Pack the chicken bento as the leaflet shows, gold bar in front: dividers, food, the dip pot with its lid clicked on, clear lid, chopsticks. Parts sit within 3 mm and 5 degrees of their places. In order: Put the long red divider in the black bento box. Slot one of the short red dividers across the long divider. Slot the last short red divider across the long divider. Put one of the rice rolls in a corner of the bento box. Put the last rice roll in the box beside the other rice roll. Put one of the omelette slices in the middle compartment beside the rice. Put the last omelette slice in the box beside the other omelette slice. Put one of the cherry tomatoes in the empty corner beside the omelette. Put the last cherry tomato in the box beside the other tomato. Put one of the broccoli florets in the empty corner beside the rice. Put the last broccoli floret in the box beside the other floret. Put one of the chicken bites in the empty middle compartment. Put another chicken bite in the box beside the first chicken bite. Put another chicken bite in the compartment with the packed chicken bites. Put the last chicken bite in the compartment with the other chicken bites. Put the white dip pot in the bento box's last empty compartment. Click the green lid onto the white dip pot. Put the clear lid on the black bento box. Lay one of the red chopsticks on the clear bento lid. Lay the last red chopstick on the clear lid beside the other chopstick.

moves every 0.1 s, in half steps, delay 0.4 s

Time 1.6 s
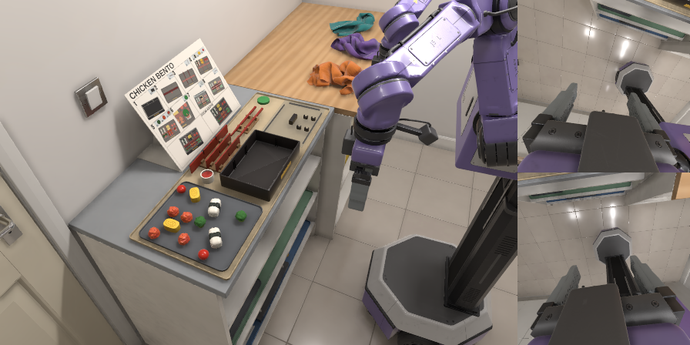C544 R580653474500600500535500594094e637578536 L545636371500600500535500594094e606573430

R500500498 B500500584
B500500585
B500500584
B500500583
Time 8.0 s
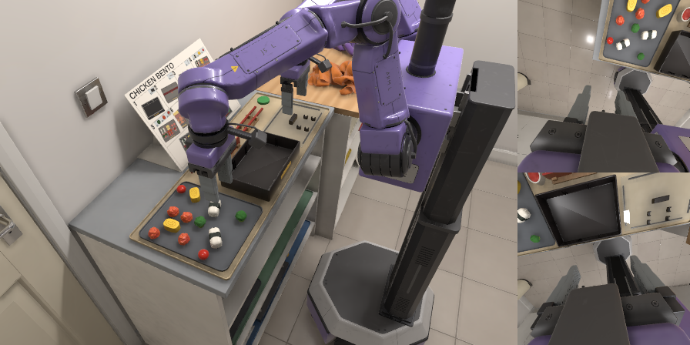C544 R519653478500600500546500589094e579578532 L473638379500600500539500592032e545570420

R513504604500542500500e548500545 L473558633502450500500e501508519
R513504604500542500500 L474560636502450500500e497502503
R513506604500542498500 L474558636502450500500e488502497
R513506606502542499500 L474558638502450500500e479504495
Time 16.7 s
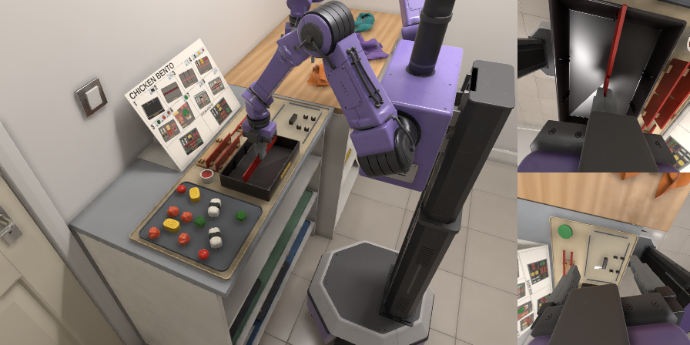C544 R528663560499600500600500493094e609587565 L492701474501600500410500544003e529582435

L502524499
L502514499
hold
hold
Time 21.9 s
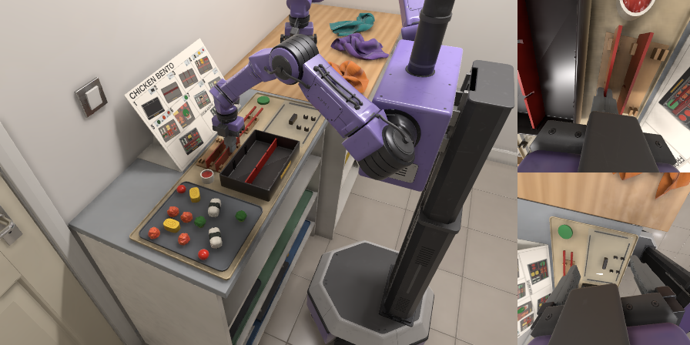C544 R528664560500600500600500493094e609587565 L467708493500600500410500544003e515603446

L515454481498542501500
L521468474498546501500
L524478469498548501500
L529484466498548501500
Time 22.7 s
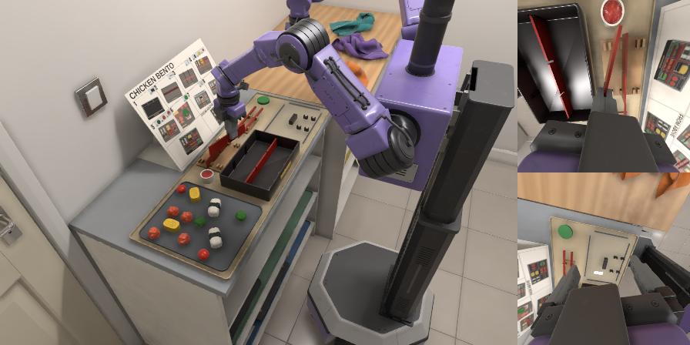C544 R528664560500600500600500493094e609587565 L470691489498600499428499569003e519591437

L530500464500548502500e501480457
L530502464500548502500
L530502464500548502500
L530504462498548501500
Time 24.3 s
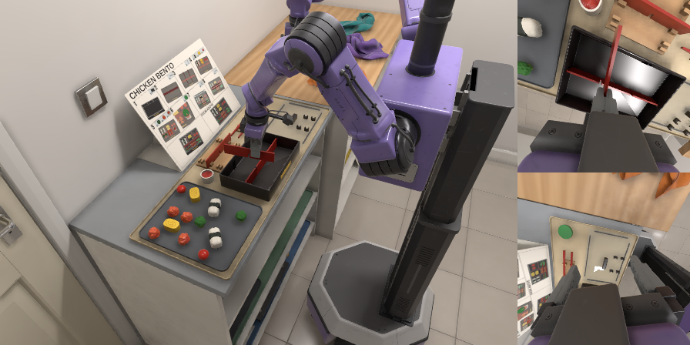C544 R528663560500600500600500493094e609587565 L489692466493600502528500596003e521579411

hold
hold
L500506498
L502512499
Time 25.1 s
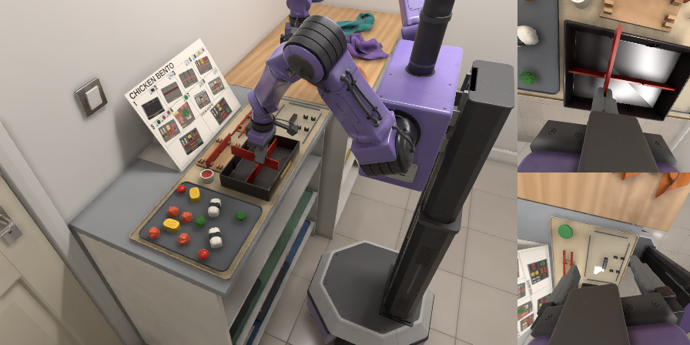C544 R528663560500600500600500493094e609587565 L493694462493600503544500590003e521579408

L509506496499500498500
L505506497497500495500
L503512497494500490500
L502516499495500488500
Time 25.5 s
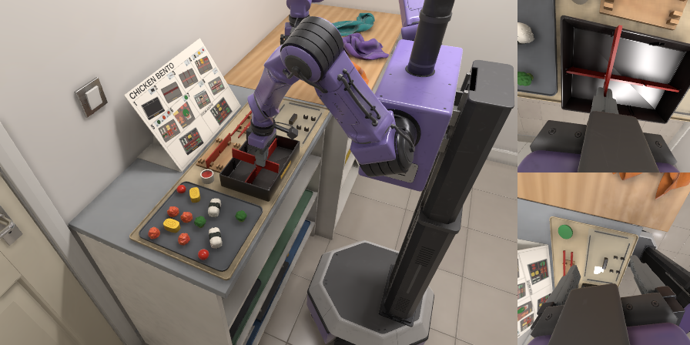C544 R527664560500600500600500493094e609587565 L493697462494600503544500590003e520580409

L500516498496500491500
L500512500498500493500
L503508503
L505504505
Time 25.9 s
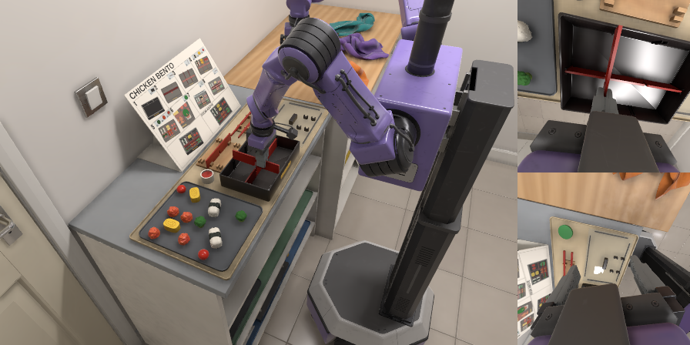C544 R527664560500600500600500493094e609587565 L493698462496600502544500590003e519581409

L504502507
L506502510
L504504507
L505508505
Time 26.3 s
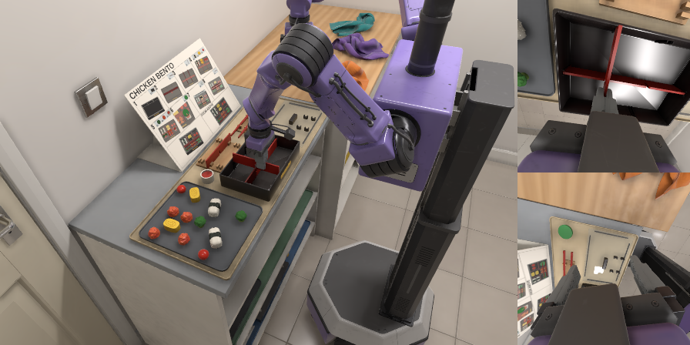C544 R528664560500600500600500493094e609587565 L493700462500600501544499590003e516583410

L502516500
L500526498
L500532498e482518508
L500536498e481518512
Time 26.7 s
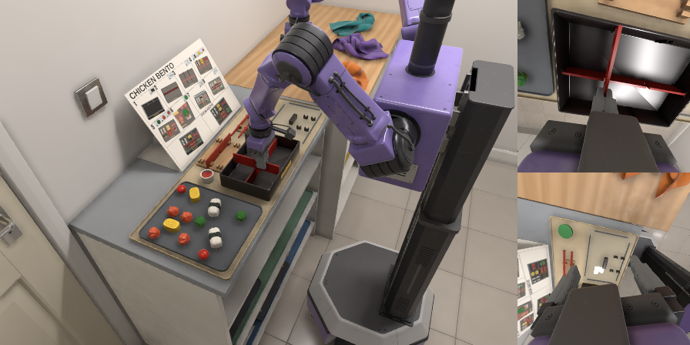C544 R527663560500600500600500493094e609587565 L493701463500600500544500590003e516583411

L500532498
L500524500
L500514500
hold
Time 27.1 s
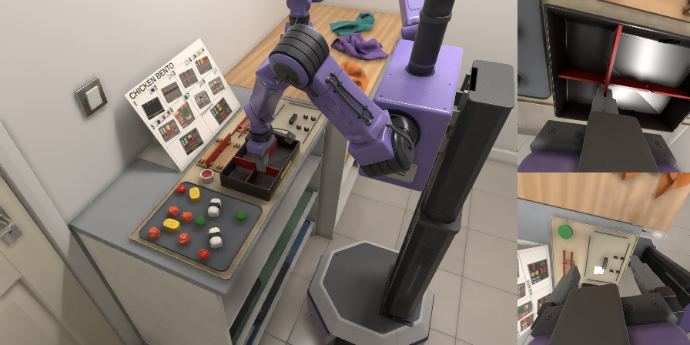C544 R528664560500600500600500493094e609587565 L493705463500600500544500590003e514585413

hold
hold
L500502500500500500521
hold
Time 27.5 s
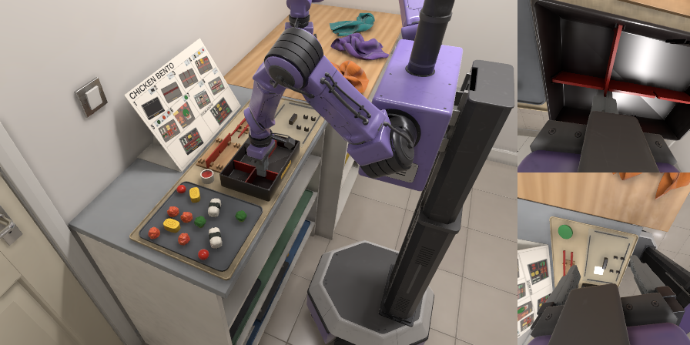C544 R528664560500600500600500493094e609587565 L493709463500600500544500590003e512587415

hold
hold
L500486498
L500462498
L500438500500504500500
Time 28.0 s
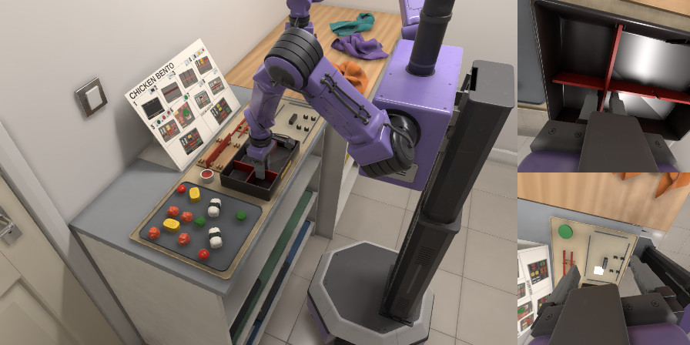C544 R528664560500600500600500493094e609587565 L493709463500600500544499590024e512587415

L500420502500512500500
L495422505500524500500
L485434509500534500500
L476450515500542500500e488510464
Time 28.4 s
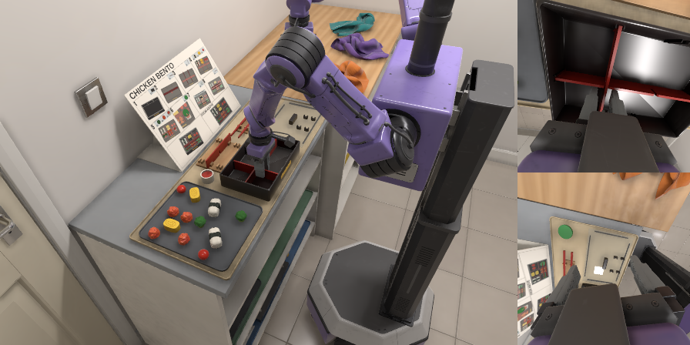C544 R527664560500600500600500493094e609587565 L493706462500600500544500590024e513586414

L466466520500546500500
L459478523500548500500
L456486526500548500500
L454492528500550500500
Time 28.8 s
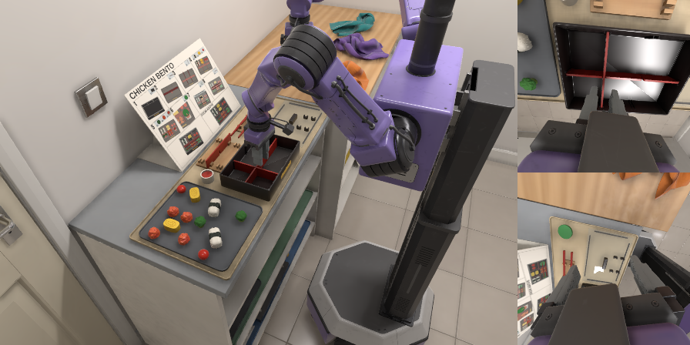C544 R528663560500600500600500493094e609587565 L492694463500600501556499583024e516582406

L454498528500550500500
L454500528500548502500
L454502528500548502500
L454502528500548502500e468540511
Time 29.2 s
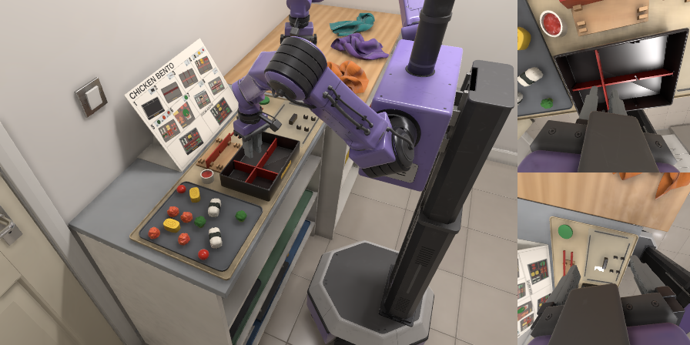C544 R528663560500600500600500493094e609587565 L486690467500600501576499565024e512586403

L456502528500548500500
L454502528500548500500
L454502528500548500500
L454502528500548500500
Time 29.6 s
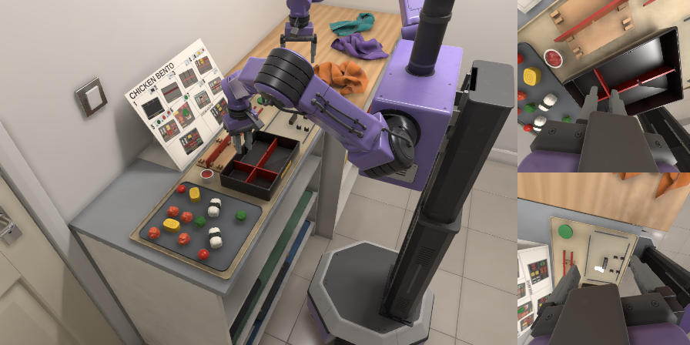C544 R528663560500600500600500493094e609587565 L478690472500600500591500542024e507591405

L455504530502548500500
L456504528501548502500
L453504530501548502500
L454506528500548502500
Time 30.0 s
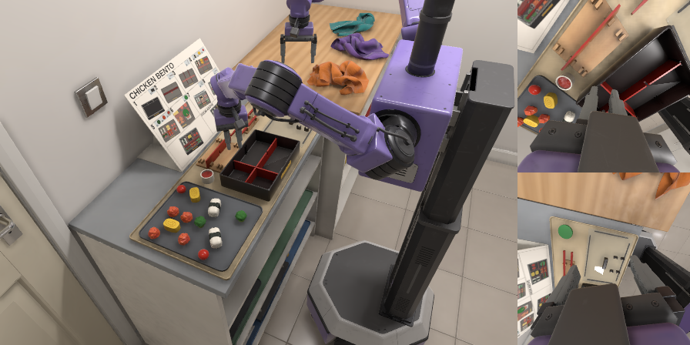C544 R528663560500600500600500493094e609587565 L471690476501600500599499516024e502598407

L454506528500548500500
L456508528500548500500
L456510526500546500500
L466508522502538500500e486540521
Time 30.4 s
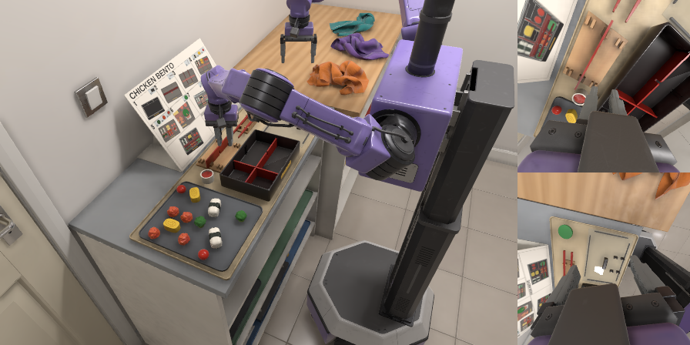C544 R528663560500600500600500493094e609587565 L463691481500600500599500488024e499604411

L478506513501524502500
L490502506
hold
hold
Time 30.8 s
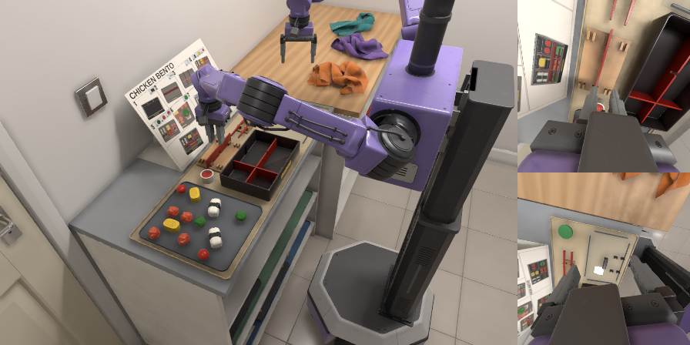C544 R528664560500600500600500493094e609587565 L456692485501600500593499463024e496611416

L500500500500500500500
hold
hold
L498514501
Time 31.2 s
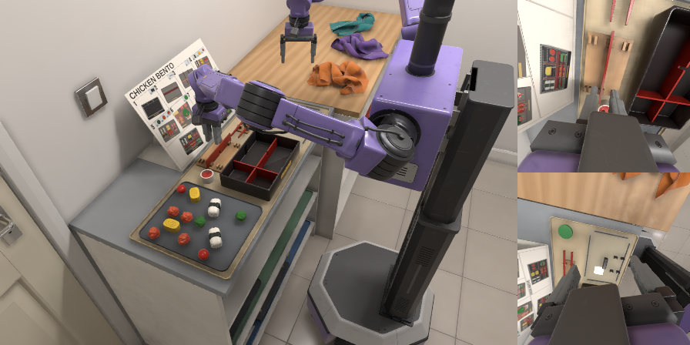C544 R528663560500600500600500493094e609587565 L454693487500600500590500456024e495614417

L498530501
L498546501
L498556501
L500558500
L500558500
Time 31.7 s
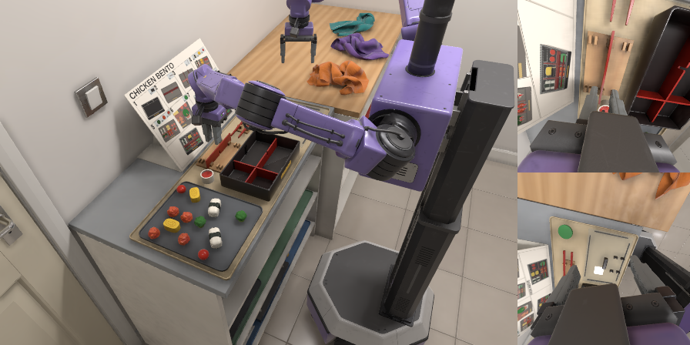C544 R528664560500600500600500493094e609587565 L454693487500600500590500456024e495614417

L500546500
L500534500
L500520500
hold
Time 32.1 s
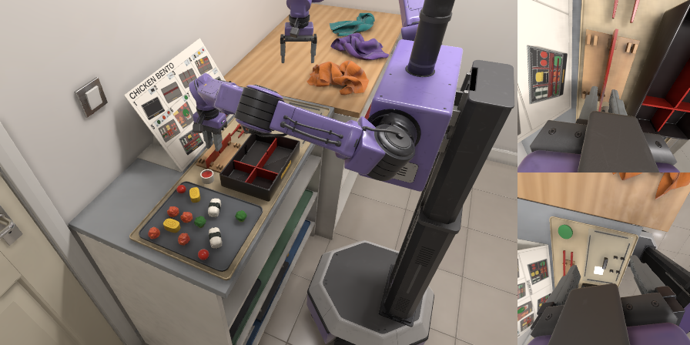C544 R528664560500600500600500493094e609587565 L454701487500600500590500456024e494618419

hold
hold
hold
L500500500500500500476
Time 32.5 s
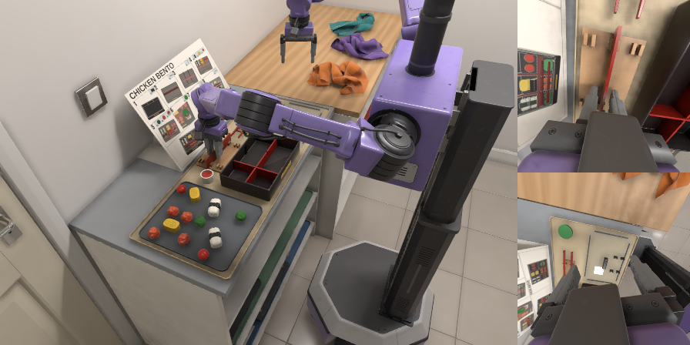C544 R528664560500600500600500493094e609587565 L454708487500600500590500456024e494621420

hold
hold
hold
hold
hold
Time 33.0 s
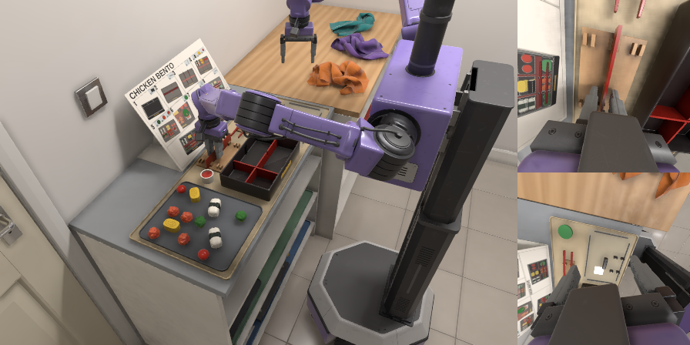C544 R528664560500600500600500493094e609587565 L454708487500600500590500456013e494621420

L500486500
L500462500
L502438500500494500500e505472489
L504422499500486500500
L511424499500474498500
L519434497500464498500
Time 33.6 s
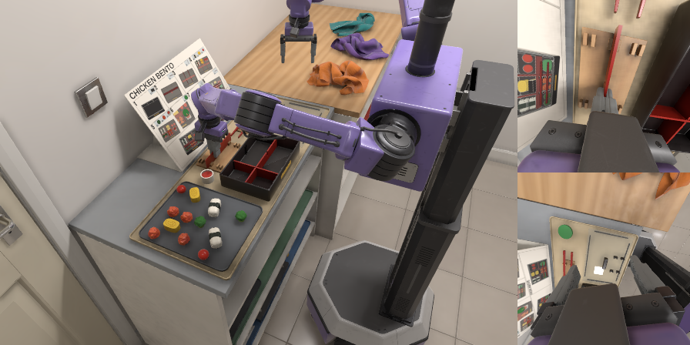C544 R527664560500600500600500493094e609587565 L454707487500600500590500456003e494621420

L532452496500458498500
L543466494502454499500
L551478494502452499500
L554488491502452499500e517460482
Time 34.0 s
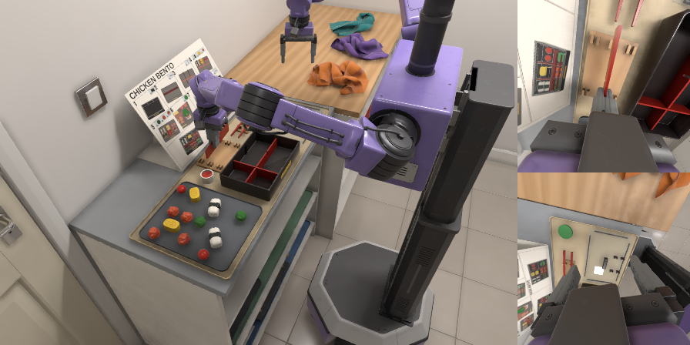C544 R528663560500600500600500493094e609587565 L455696487500600501593500464003e495615418

L556494491502452499500e517462484
L558498492502452499500e518464486
L557500494502452500500e521462491
L557502494502452500500
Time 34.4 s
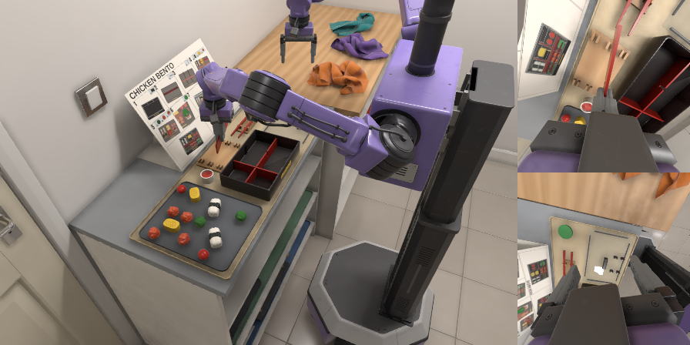C544 R528664560500600500600500493094e609587565 L461690486500600502599500489003e498607416

L557500494502452500500
L558500492502452499500
L556500491502452499500
L556502491502452500500
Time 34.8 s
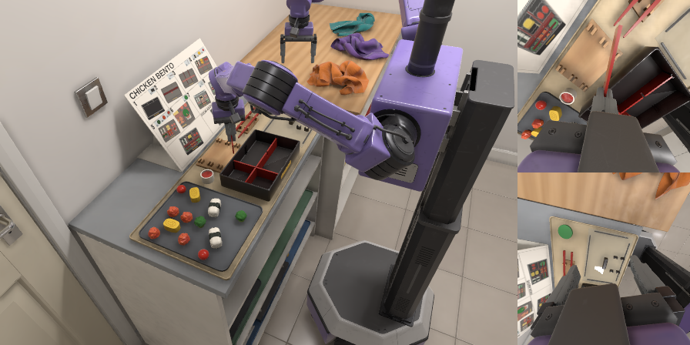C544 R527664560500600500600500493094e609587565 L470690485499600503599500516003e501601413

L555502493502452500500
L557504494502452500500
L557504494502452500500e536466513
L556506491500452500500
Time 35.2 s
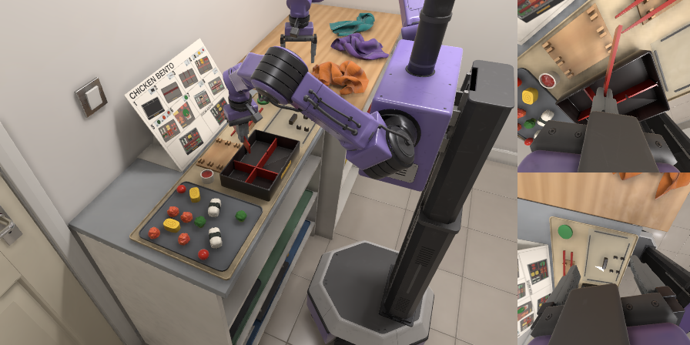C544 R528664560500600500600500493094e609587565 L480690484498600504591500542003e505594413

L556508491500452500500
L554510491502452500500
L553512493501452502500
L549514492501454502500
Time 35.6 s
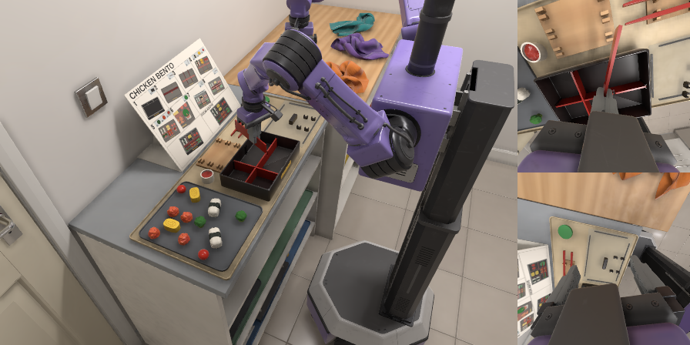C544 R528664560500600500600500493094e609587565 L489691483496600504576500565003e511588415

L541514494501462502500
L524510494500476500500
L511504497
hold
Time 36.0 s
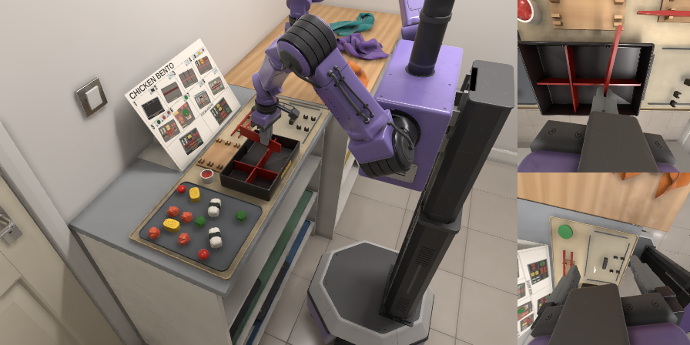C544 R528664560500600500600500493094e609587565 L498692481494600504556500583003e518583419

hold
hold
L502506500
L502512500502502500500
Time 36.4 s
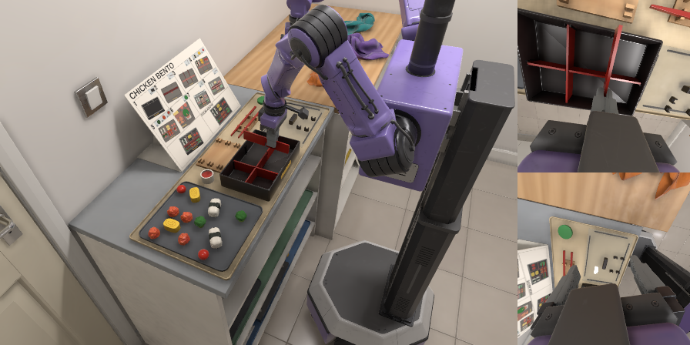C544 R528664560500600500600500493094e609587565 L502694481494600503544500590003e524580422

L502518500
L502518499
L505514497
L509510496
L509508496499500498500
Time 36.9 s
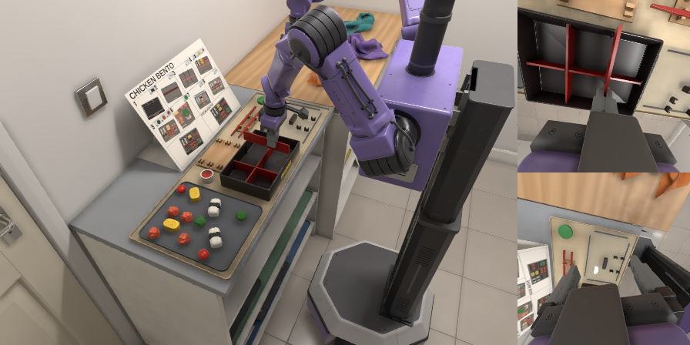C544 R528663560500600500600500493094e609587565 L502695481494600503544500590003e523580423

L505508497497500495500
L502512499494500490500
L500514498495500488500
L500514500494500490500e471522501
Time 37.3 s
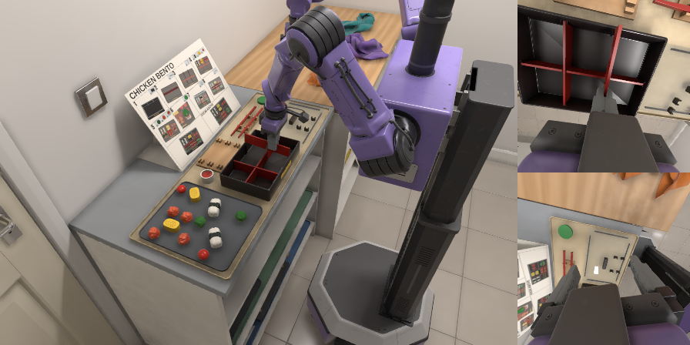C544 R527664560500600500600500493094e609587565 L502697480494600504544499590003e523581424

L500512500
L501508502
L504502507
L506500510
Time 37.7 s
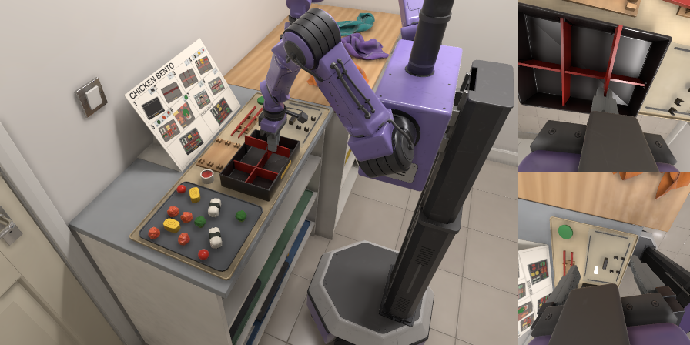C544 R527664560500600500600500493094e609587565 L502699481497600502544500590003e521583424

L506502510
L504504509
L504510507502500499500
L501518502
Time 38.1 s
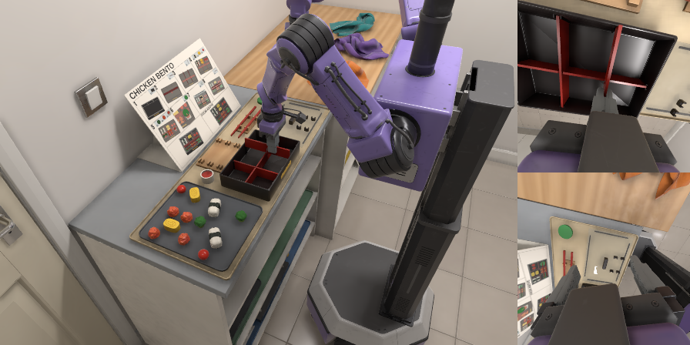C544 R527664560500600500600500493094e609587565 L502700481500600500544500590003e518585425

L500530500
L500536500
L500536500
L502530500
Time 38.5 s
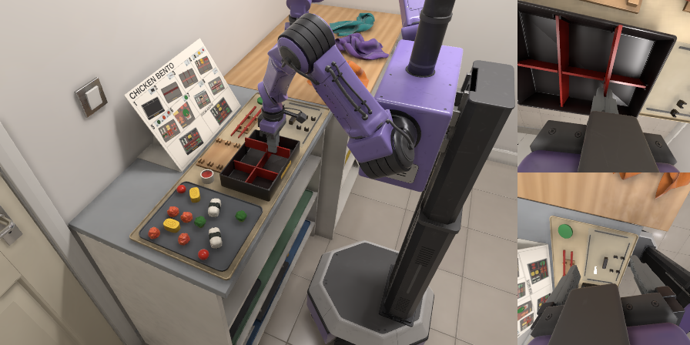C544 R527663560500600500600500493094e609587565 L503700481499600499544501590003e519585426

L502524500
hold
L500508500
hold
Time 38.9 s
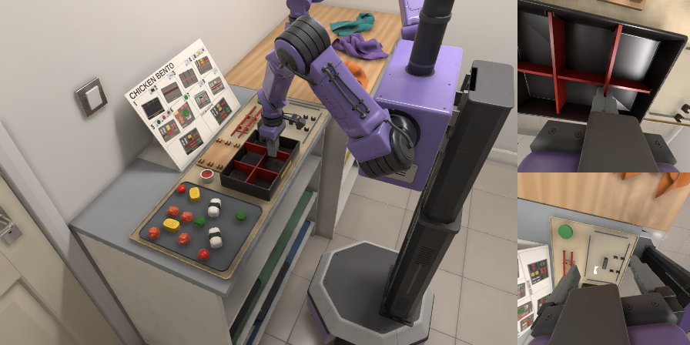C544 R527664560500600500600500493094e609587565 L502705481500600500544500590003e517587428

hold
hold
L500500500500500500540
L500500500500500500540
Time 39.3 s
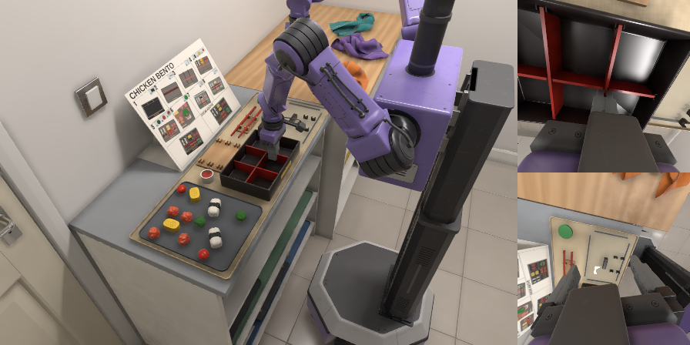C544 R528663560500600500600500493094e609587565 L502708481500600500544500590003e517588430

L500500500500500500540
L500500500500500500525
hold
hold
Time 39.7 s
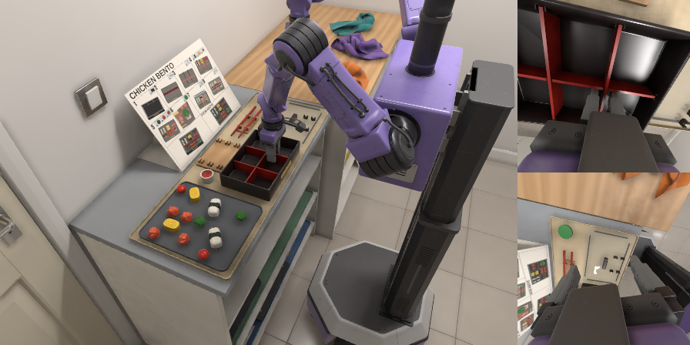C544 R528663560500600500600500493094e609587565 L502709481500600500544500590035e517588430

L500496500
L500474500
L500446498
L495414488500494500500
L486398472500488500500e523454425
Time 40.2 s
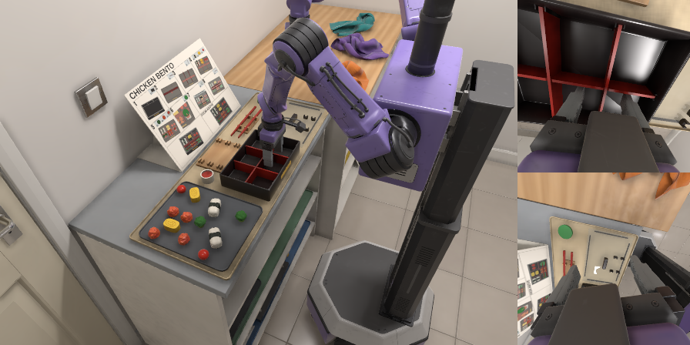C544 R528663560500600500600500493094e609587565 L502709481500600500544500590068e517588430

L469416441500482500500e516460411
L453446408500476500500e507472405
L440480384500474498500
L433498372499472498500
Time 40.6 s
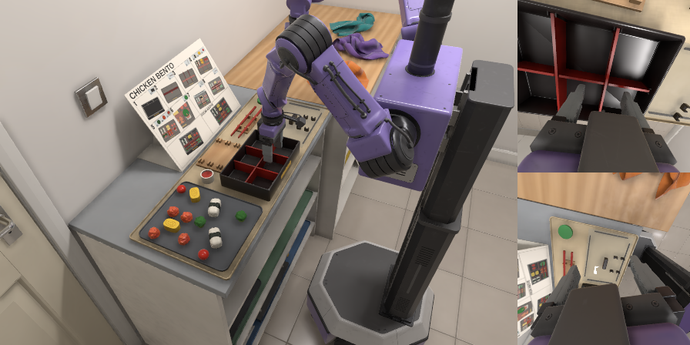C544 R527664560500600500600500493094e609587565 L502702481500600500543500590068e518585426

L432508369498470500500
L432512369498470500500
L432514368498470500500e499508421
L432514368498470500500e497512423
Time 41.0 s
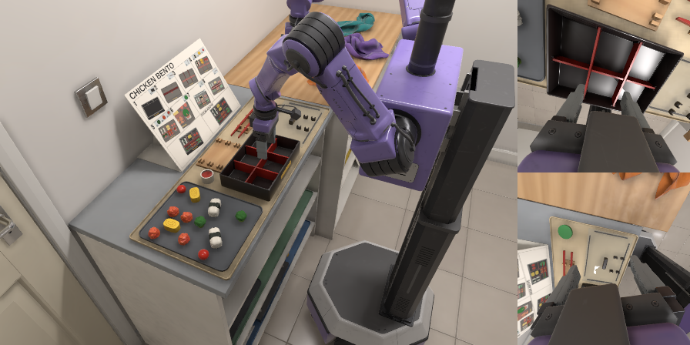C544 R528663560500600500600500493094e609587566 L496691469500600501532499595068e520579411

L430514367498470501500e498514425
L430514367498470501500
L432514368498470501500
L432516368498470500500
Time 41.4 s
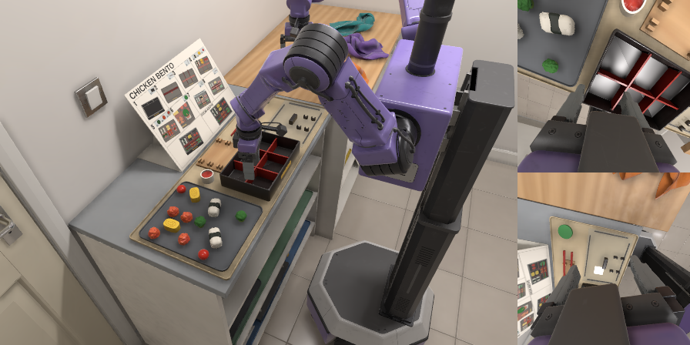C544 R528664560500600500600500493094e609587566 L485692448500600501517499599068e520579398

L433524372500472500500e493528445
L437532379500472502500e485534451
L449540399498476501500
L462538422498482501500
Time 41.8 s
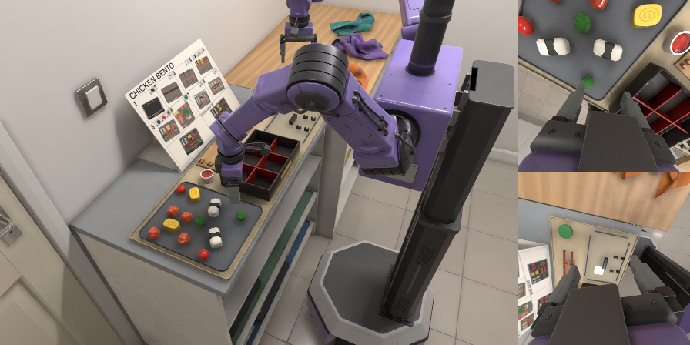C544 R527663560500600500600500493094e609587566 L474694427500600501500499600068e520582386

L477528453498488501500
hold
hold
hold
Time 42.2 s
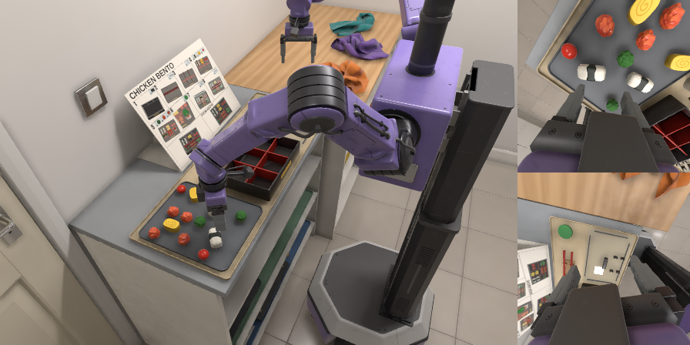C544 R528663560500600500600500493094e609587566 L464699408500600501485499599068e518587377

hold
L499506498
L499514498500500498500
L498520500
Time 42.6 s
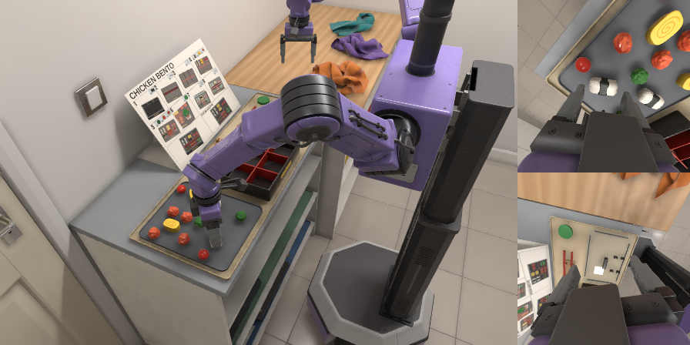C544 R527664560500600500600500493094e609587565 L461702402500600500480500598068e516589376

L498522500
L498522500
L500520500
hold
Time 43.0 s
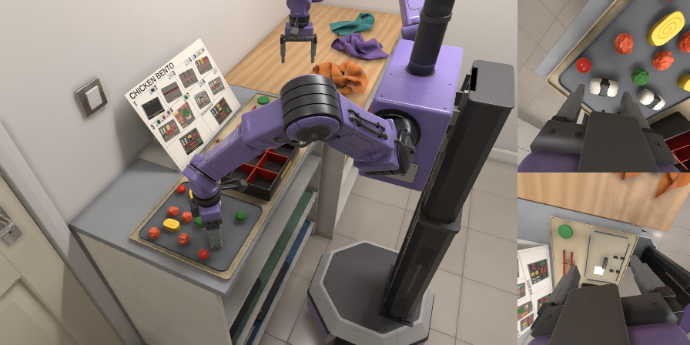C544 R528663560500600500600500493094e609587565 L461703402500600500480500598068e516590376

L500506500
hold
hold
L500500500500500500480
